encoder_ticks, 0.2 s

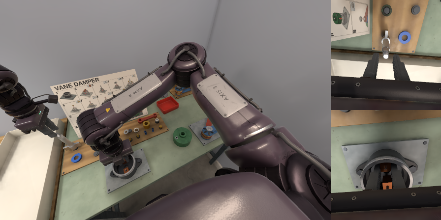R joints 107 1 -110 103 -67 12 10, 369 57 49, -1 0 -100, 1 -100 0, 19. L joints 127 32 -137 80 -71 34 -139, 569 284 162, 0 0 -100, -100 -1 0, 27. Torso joints 724. Base. Camera 129 -33 568, 62 -30 -73, -44 -90 0
3260,2064,798,3222,1282,2184,2166,19,3491,2416,493,2959,1240,2435,468,27,724,0,0,2048

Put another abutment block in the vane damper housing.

3255,2063,794,3222,1285,2178,2166,0,3491,2416,493,2959,1240,2435,468,27,724,0,0,2048
